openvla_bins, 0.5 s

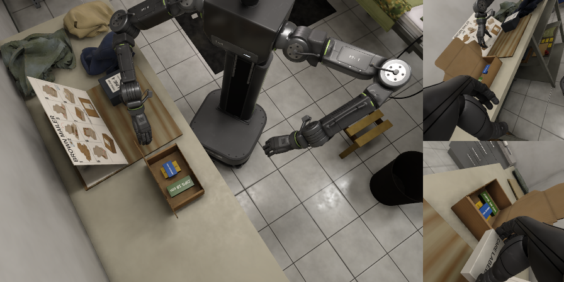R -281 -32 1334, -24 45 86, 53 80 -28, 77, tips 13 -8 104, 17 82 106, 3 82 105, -11 82 102, -23 78 91. L 240 26 1230, -4 35 94, 100 1 4, 30, tips 13 -18 104, 18 -61 106, 3 -61 105, -10 -61 102, -23 -63 92. Base. Camera 2189, 3 -35 -94

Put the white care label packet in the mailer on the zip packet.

199 206 97 124 160 211 198 128 128 128 128 128 128 128 128 128 128 128 128 128 128 128 128 128 128 128 128 128 95 128 128 128 128 128 128 128 128 128 128 128 128 128 128 128 128 128 128
